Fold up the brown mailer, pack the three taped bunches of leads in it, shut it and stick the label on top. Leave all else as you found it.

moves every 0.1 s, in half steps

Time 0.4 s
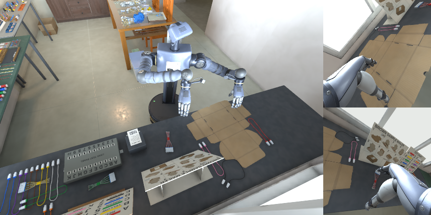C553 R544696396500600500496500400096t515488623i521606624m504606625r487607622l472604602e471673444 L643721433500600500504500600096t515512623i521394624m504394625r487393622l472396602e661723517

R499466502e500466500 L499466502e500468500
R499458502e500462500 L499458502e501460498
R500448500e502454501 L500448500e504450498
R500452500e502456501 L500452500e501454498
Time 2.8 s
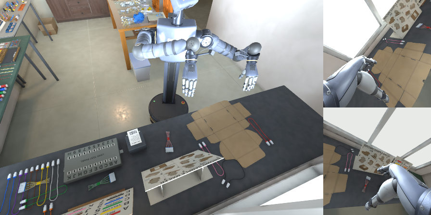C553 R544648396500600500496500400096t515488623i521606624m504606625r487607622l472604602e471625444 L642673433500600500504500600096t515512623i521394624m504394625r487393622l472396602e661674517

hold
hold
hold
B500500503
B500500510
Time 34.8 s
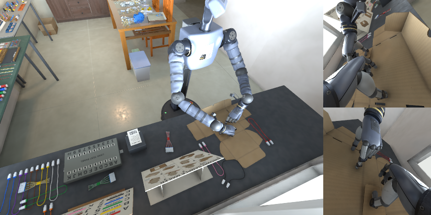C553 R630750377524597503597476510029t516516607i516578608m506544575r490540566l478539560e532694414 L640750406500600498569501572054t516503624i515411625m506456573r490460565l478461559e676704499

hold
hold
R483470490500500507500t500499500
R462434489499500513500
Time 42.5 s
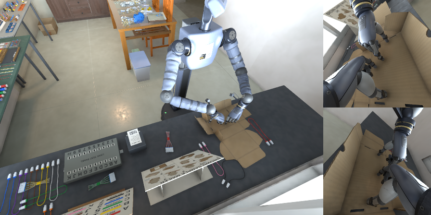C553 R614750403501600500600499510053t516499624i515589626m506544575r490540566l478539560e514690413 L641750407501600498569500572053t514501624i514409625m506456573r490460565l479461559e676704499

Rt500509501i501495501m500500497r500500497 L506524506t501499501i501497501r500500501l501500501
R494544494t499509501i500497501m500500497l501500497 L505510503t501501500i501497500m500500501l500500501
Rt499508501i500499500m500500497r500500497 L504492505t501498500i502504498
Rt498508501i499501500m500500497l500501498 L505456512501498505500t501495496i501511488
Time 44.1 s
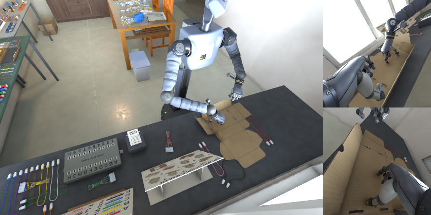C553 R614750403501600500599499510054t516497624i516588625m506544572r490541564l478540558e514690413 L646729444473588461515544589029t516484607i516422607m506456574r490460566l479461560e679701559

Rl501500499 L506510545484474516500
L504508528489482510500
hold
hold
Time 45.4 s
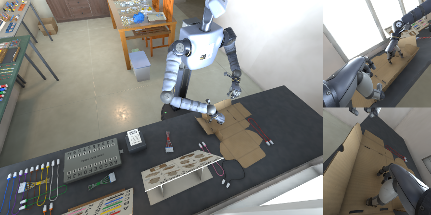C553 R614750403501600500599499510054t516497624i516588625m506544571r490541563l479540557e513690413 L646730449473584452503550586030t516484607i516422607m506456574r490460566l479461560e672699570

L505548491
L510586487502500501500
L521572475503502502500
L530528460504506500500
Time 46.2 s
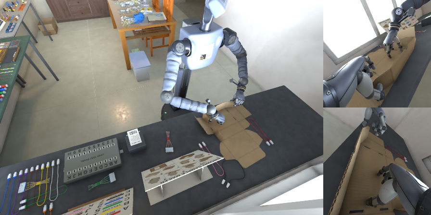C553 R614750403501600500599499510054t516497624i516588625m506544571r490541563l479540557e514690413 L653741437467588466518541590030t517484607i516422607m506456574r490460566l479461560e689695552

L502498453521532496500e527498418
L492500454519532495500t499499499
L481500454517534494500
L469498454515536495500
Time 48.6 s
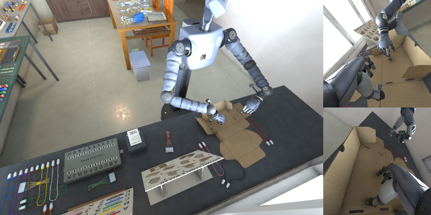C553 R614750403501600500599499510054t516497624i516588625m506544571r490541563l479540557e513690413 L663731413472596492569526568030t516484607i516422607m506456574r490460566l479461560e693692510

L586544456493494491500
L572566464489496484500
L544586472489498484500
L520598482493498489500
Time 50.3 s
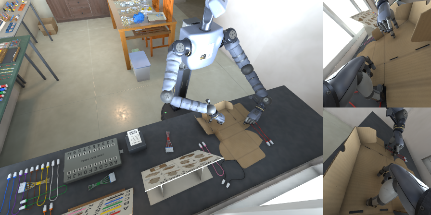C553 R614750403501600500599499510054t516496624i515587625m506544571r490541563l479540557e513690413 L674753403484597483570523568033t516487608i516422607m506456574r490460566l479461560e685696499

Rt499509501i501501501 Lt500496499
Rm500500499r500500499l500500499
Rt499510501i501500501m500500499 L485508486t500494498
Rm500500498r500501498l500500499 L485502486
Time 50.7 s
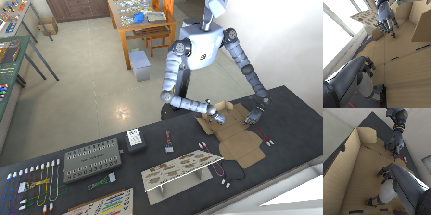C553 R614750402502600500600498510054t516496624i515587626m506544570r490541562l479540556e513690413 L674753403484597484570523568033t515487608i516422607m506456574r490460566l479461560e685696498

L485494486t501494498
Rl500500499 L484486488t502493498
L485476489496498507500t503493497
R491544499501498505500 L485470489491498511500
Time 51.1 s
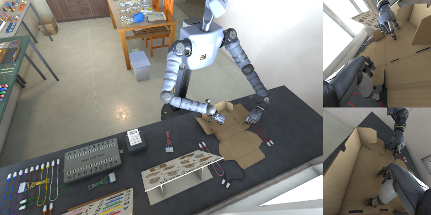C553 R614750402502600500600498509054t517496624i514587626m506544568r490542561l478540555e513690413 L674749402483597483570524567031t514486608i516422607m506456574r490460566l479461560e686696499

L482468487485500517500t504493496
L477470484482500522500
L473472479481500524500
L468478476482500522500t502498499
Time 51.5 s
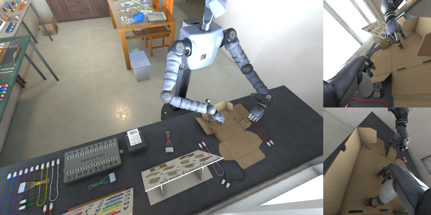C553 R614750402502600500600498510054t517496624i514587626m506544568r490542561l478540555e513690413 L672740401471591471565541564025t517479605i516422607m506456574r490460566l479461560e685697502

L464486474482500522500t501501500
L463494472483500520500t500503501
R493544500 L459508467490500513500t499504502
L452522463499500502500t497505502
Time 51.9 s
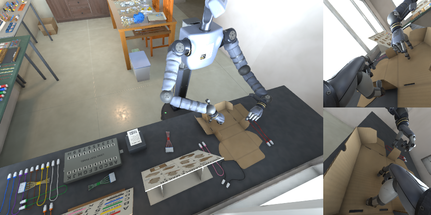C553 R614750402502600500600498510053t517497624i514587626m506544568r490542561l478540555e513690413 L664735397461583461560555558024t519478605i516422607m506456574r490460566l479461560e681701501

L453526461512498491500t497506502e492494474
L462512466521496480500t498504501
L469512470524496475500
L468520472524496475500t499502500
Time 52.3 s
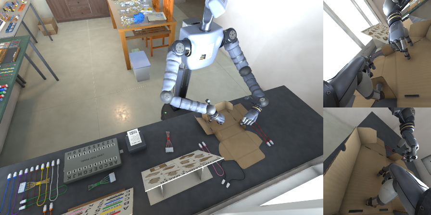C553 R614750402502600500600498510054t517497624i514587626m506544568r490542561l478540555e513690413 L656739391472592472565540565031t516485607i516422607m506456574r490460566l479461560e681698495

L466528471521498480500
L465536473515498486500
L470544476510498492500t500500499
L474548480504500498500t500499499
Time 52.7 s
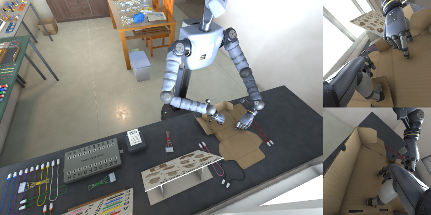C553 R614750402502600500599498510054t517497624i514587626m506544568r490542561l478540555e513690413 L649746387483597483567524570031t515486607i516422607m506456574r490460566l479461560e677696487

L486534487
L497516494
hold
Lt501500500
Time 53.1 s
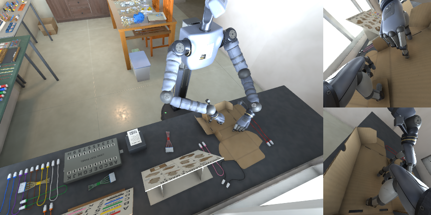C553 R614750402502600500599498510054t517497624i514587626m506544568r490542561l478540555e513690413 L646749386483597483567524570030t515484607i516422607m506456574r490460566l479461560e674697485

hold
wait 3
L503508495
hold
hold
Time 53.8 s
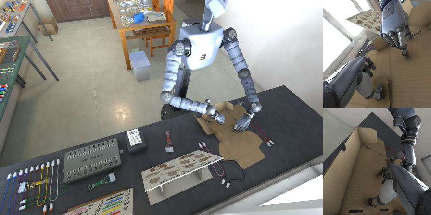C553 R614750402502600500600498510054t517497624i514587626m506544568r490542561l478540555e513690413 L646750386483597483567524570030t516484607i516422607m506456574r490460566l479461560e674697485

hold
L518470508506500494500
L532434524511500490500
L528416535509500493500
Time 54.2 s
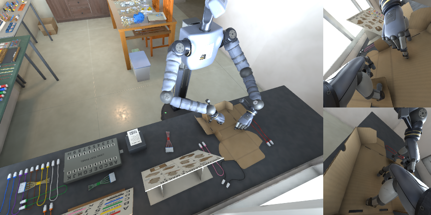C553 R614750402502600500599498510054t517497624i515587626m506544568r490542561l478540555e513690413 L650742388487598486568519571030t516484607i516422607m506456574r490460566l479461560e680694488

L517426547e555476544
L531452558502504501500e553482556
Rt498509501 L556482567501508503500e547488567
L570502571500508504500
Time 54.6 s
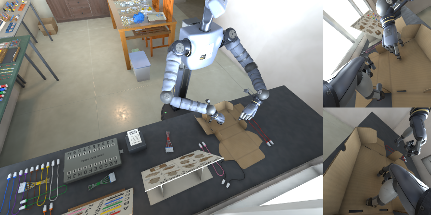C553 R614750402502600500599498510054t517497624i514587626m506544568r490542561l478540555e513690413 L656731402488598487570518569030t516484607i516422607m506456574r490460566l479461560e691690500

L574508571500508504500
Ri501501500 L573510569500508504500
L572512570501510503500
L570520571499510502500
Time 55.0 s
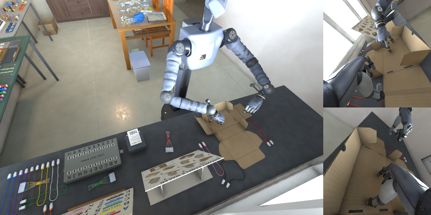C553 R614750402502600500600498510054t517496624i515587626m506544568r490542561l478540555e513690413 L671732418485598486574520565030t516484607i516422607m506456574r490460566l479461560e697688515

Rt498509501m500500501r500500501l501500501 L566530569498510503500
Rt498508501i501502500 L560544568500510504500
Rr500499501 L554558562500510504500
Rm500500501r500499501 L536576542500506504500
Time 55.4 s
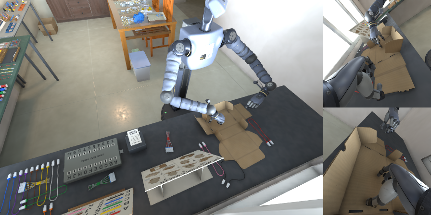C553 R614750402502600500600498510054t517496624i515587625m506544569r490541562l479540556e513690413 L683739433482597486578523559030t516484607i516422607m506456574r490460566l479461560e698688527

Rt498507501l500500501 L517586519501504503500
Rm500500502r500500501 L504572505e487518490
Ri501503501 L502546497
Rr500500501l500500501 L501522494
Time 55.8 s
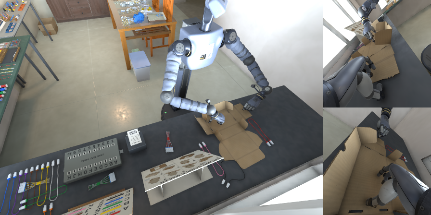C553 R614750402502600500600498510054t517496624i515587625m506544571r490541563l479540557e513690413 L685753437480597486578525557030t516484607i516422607m506456574r490460566l479461560e696692526

Rm500500501
hold
Rt498508501i501501500
Rt498509501i501500500m500500499r500500499l501500499
Rm500500498r500500498 L495512488
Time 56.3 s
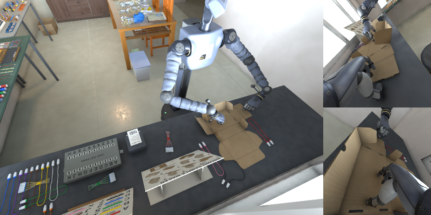C553 R614750402502600500600498510054t517497624i514587626m506544572r490541563l479540557e513690413 L685753437481597486578524557029t516484607i516422607m506456574r490460566l479461560e696692526

Ri501501500l500500498 L490512482501502503500
L487512479
Rt498508501 L487512479500504500500
Ri501502501r500500501l500500501 L485512478
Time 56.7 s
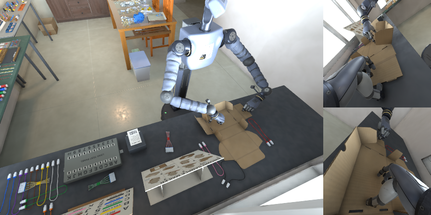C553 R614750402502600500600498510054t517497624i514588625m506544570r490541561l478540556e513690413 L683753434481597486579523556029t516484607i516422607m506456574r490460566l479461560e695692524

Rt498507501 L484512479501502503500
Ri501503500m500500501 L487512483t498499500
Ri501502500 L489514484500502504500
R491544499t498508501 L489514484t498496499
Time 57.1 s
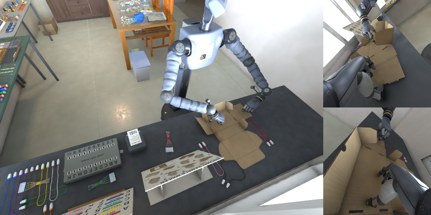C553 R614750402502600500600498510054t517496624i514587625m506544571r490541562l478540557e513690413 L683753433482597487580523556033t518487608i516422607m506456574r490460566l479461560e695693522

Lt497496499
L488508486t496495499
L488502486
L487496483t496494498
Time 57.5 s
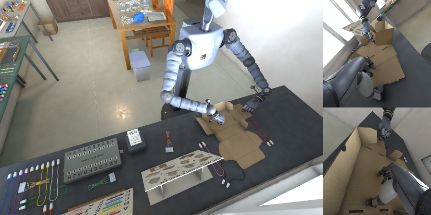C553 R614750402502600500600498510054t517496624i514587625m506544571r490541562l478540557e513690413 L682752433481597487580523555033t517487608i516422607m506456574r490460566l479461560e695693522

L487488483t496493497
R491542499 L489476484494500510500
L486468485491500516500t497492496
R493542500 L483464485487500522500t498492496
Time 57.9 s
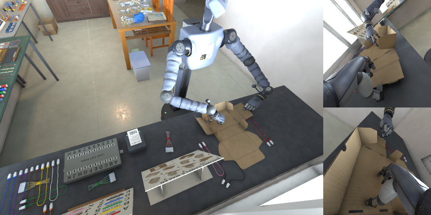C553 R614750402502600500600498510054t517496624i514587625m506544571r490541562l478540557e513690413 L682747433475595483578530554031t515486608i516422607m506456574r490460566l479461560e695692524

L478462482483500525500t498492496
L471468478482500527500
L466474475485502526500
L461484475485502526500
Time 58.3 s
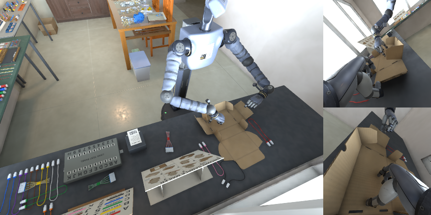C553 R614750402502600500600498509054t517496624i513587625m506544571r490541562l478540557e513690413 L677737430460587471572550549024t515478604i516422607m506456574r490460566l479461560e694694525

L460492474486500524500t499500500
L460508477493502517500t500503501
L463524476499504506500t500505502
L476542481507504492500
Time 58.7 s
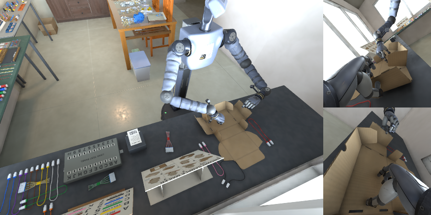C553 R614750402502600500600498509054t517496624i514587625m506544571r490541562l478540557e513690413 L670738427453582468569557546026t514480605i516422607m506456574r490460566l479461560e690698524

L491542488513504482500t501507502e505492487
L501536494517504475500e516480489
Rt498507501 L500536496520502474500t502503501
Ri501502500r500500501 L489512491517502482500t501501500r500500503
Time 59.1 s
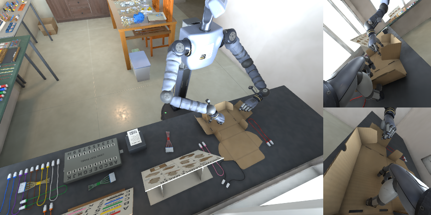C553 R614750402502600500600498510054t517496624i514587625m506544571r490541563l478540557e513690413 L669745427468592479578539550030t515485607i516422607m506456574r490460566l479461560e692695521

Rl501500501 L479466481509500489500t501500500
L471448478508500486500
L463448476512500484500
R492542502 L454454471515500479500t500498499
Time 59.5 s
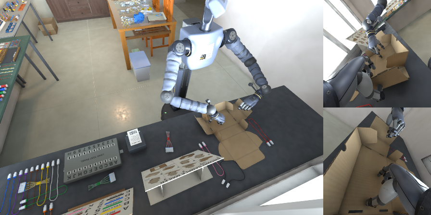C553 R614750402502600500600498510054t517496624i514587625m506544571r490541563l479540557e513690413 L663734424478597486581526552032t516486608i516422607m506456574r490460566l479461560e696691519

Rt498508501 L447462469517500475500l499500500
L440470465521500473500t500497499l499501500
L440474465520500474500t500496499
L455450467513498482500
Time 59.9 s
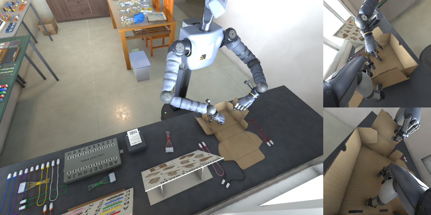C553 R614750402502600500600498510054t517496624i514587625m506544571r490541563l479540557e513690413 L652727419498600498585503553030t516485607i516422607m506456574r490459566l479461560e696686506

L477428464505500491500t499499499i500504500
L512448447499504495500t500498500i500502500
Rt498507501m500500501 L542490425491510495500t500493499i501507498m500500498r500500498l501499498
Ri502503501 L558520413488512493500t501486497i502512496m501500497r500500497l501500497
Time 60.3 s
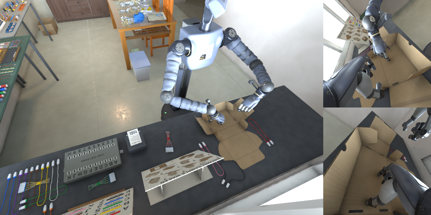C553 R614750402501600500600499510054t517496624i514587625m506544571r490541563l479540557e513690413 L655718407503600495587500550022t516479606i517428606m506456573r490459565l479461559e694682495

L562534411488512493500t501485496i502514496m501500497l501500497
Rr500500501 L563538412486512492500t500503500i499499502m500500502r500500502l500500501
Ri501503500 L560536417486512492500t500508502i498492504m500500502r500500502l500500502
Rt498508501 L539526446491508495500m500500502
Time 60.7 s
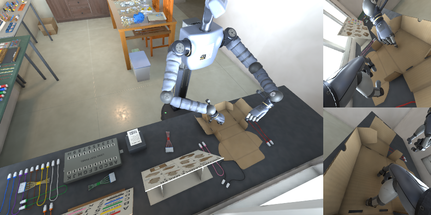C553 R614750402502600500600498509054t517496624i514587625m506544572r490541564l479540558e513690413 L667724390507599486591500542020t516478606i517429608m506456573r490460565l479461559e688680483

Ri501502500r500500499 L516512477m500500501r500500501l500500501
Rm500500499 L506506494498500499500i500499500
Ri501503501
Rt498507501 L504512493t500499500i500501500
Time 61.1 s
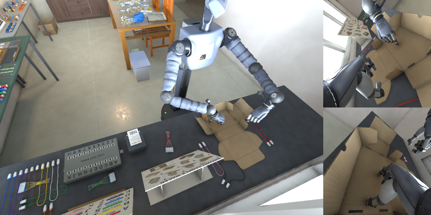C553 R614750402502600500600498510054t517496624i514587625m506544571r490540563l479540558e513690413 L668724389507598484591500542022t517479606i517427608m506457574r490460566l479461559e687679481

L503538488t500497500i500503499m500500499r500500499
Rm500500501 L500564484500502500500t500498500i500502500m499500500r499500500
Rt498508501i502502500 L501570487t500498499i500502499m500500499
Rm501500500l500500499 L502558489t501500500i500499500m500500501r500500501e486510492
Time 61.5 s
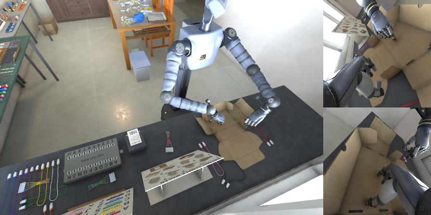C553 R614750402502600500600498510054t517496624i514587626m506544572r490540563l479540558e513690413 L668736388507598484591500541018t517477606i517430607m506457574r490460566l479461560e683682479

Rm500500499 L502548492t500501500
Ri501502500 L503542495t500501500
L503528495
L503514495
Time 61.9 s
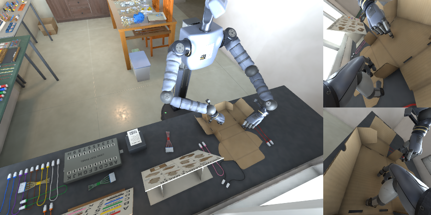C553 R614750402502600500600498510054t517496624i514587625m506544571r491540563l479540557e513690413 L668742387507598484591500541020t517477606i517429607m506457575r490460566l479461560e681684478

Ri501503501
Rt498507501 Lt500496500i500504500
Rm500500501l500500501 Li500505500
Lt500496500
Rt498508501 Li500505500
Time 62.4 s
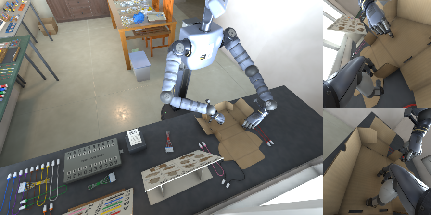C553 R614750402502600500600498510054t517496624i514587626m506544571r490540563l479540557e513690413 L668742387507598484591500541014t517474606i517433607m506457575r490460566l479461560e681684478

Ri502502500 Lt500498500i500505500
Rm500500499l500500499 Lt501498500i501505500
Lt501497500i501505500
Ri501502500 Lt500497500i500505500
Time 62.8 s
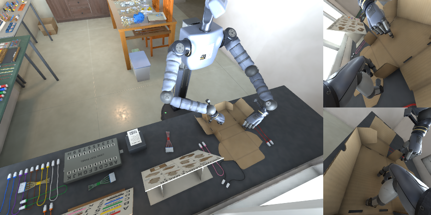C553 R614750402502600500600498510054t517496624i514587625m506544571r490540563l478540557e513690413 L668742387507598484591500541008t518471606i518439608m506457575r490460566l479461560e681684478

Lt500497500i500505500
Lt500497500i501505500
Ri501503501 Lt500497500i501505500
Rt498507501m500500501l501500501 Lt500496500i501505500
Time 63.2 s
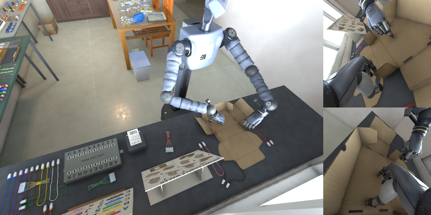C553 R614750402502600500600498510054t517496624i514587625m506544571r490540563l478540557e513690413 L668742387507598484591500541001t518467606i519445608m506457575r490460566l479461560e681684478

Lt500496500i500505500
Lt500496500
Rt498508501 Lt500497500i500501500
Ri502502500 Lt500496497i501505496m500500499r500500499l500500499
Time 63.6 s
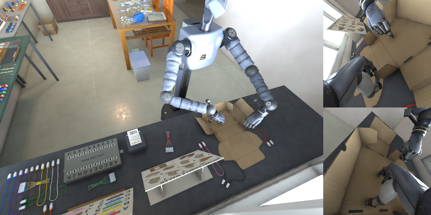C553 R614750402502600500600498510054t517496624i514587626m506544571r490540563l479540558e513690413 L668742387507598484591500541000t518464607i519448609m506457575r490460566l479461560e681684478

Rm500500499l500500499 Lt501490493i502511492m500500497r500500497l500500497
Lt502486490i504515488l501500497
Ri501502500 Lt502486492i503515490m500500497r500500497
Lt502486492i503516489m500500497r500500497l501499498
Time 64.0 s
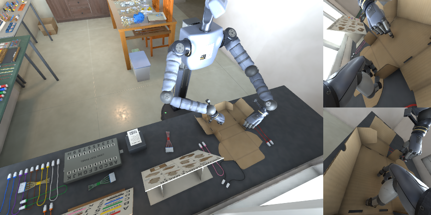C553 R614750402502600500600498509054t517496624i514587625m506544571r491540563l479540557e513690413 L668742387507598484591500541000t518463605i519448608m506457571r490460563l479461557e681684478

Lm500500497r500500497l501499498
Rt498507501i501503501m500500501 Lm500500497r500500497l500500498
Rl500500501 Lt502485491m500500497r500500497l500500498
L504502498
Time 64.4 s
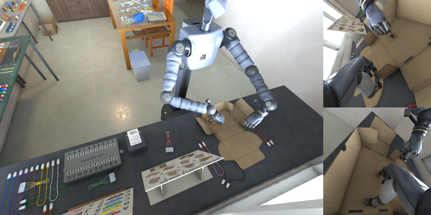C553 R614750402502600500600498510054t517496624i514587626m506544571r491540563l479540557e513690413 L668742387507598484591500541000t518463606i519449608m506456568r490460560l479460554e681684478

Ri501503500 L499494506m500500497r500499497l500499498
L494484518
L489482526
Rt498508501 L489486531m500499498r499499499l500499499
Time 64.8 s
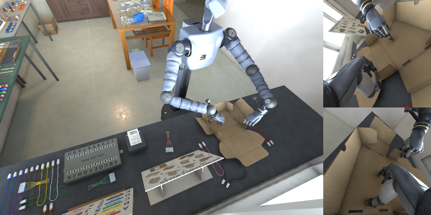C553 R614750402502600500600498510054t517496624i514587625m506544571r490540563l479540558e513690413 L666739391508598483591500541000t518462606i519449608m506456565r490459557l479459552e684685483

L485490533
L483494534
L483498534r500499499
Rt498507501 L483506537
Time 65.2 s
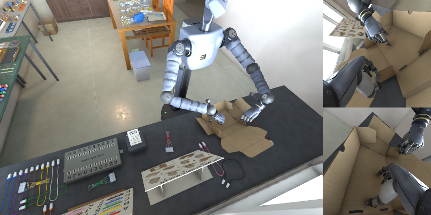C553 R614750402502600500599498510054t517497624i516588626m506544571r491540563l479540558e513690413 L663736398508598483591500541000t517462606i519449609m506455563r490458556l478459551e688686490

L482514538
L480520537
Rr500500501 L483528537
Rt499506501i500503500 L484534535
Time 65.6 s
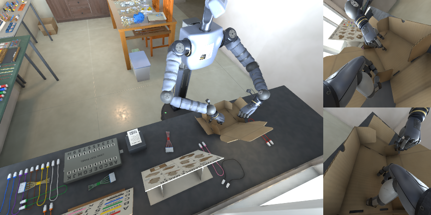C553 R614750403502600500599498510054t516497624i515588625m506544571r491540563l479540558e513690413 L660736405508598483591500541000t517463605i519449608m506455563r490458556l478458551e691688497

Rm500500501 L487540530
L489544526
L492544521
L495542516
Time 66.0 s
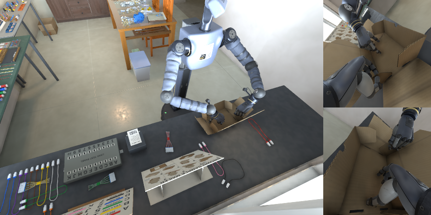C553 R614750403501600500599499510053t516498624i515589625m506544572r491540564l479540558e514690413 L656739412507598483591500541000t518464605i520449607m506455563r490458556l478458551e692690503

L501534505
L504526498
hold
hold
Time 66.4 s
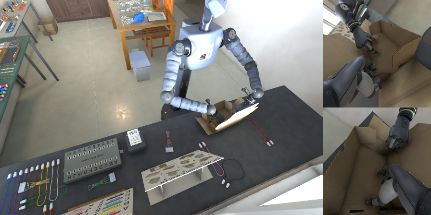C553 R614750403501600500599499510053t516497624i515588625m506544572r491540564l479540558e514690413 L656742414507598483591500541000t518464605i520449607m506455563r490458556l478458551e692691504

hold
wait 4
L504516493
L501516498502498501500
L500516504502496501500
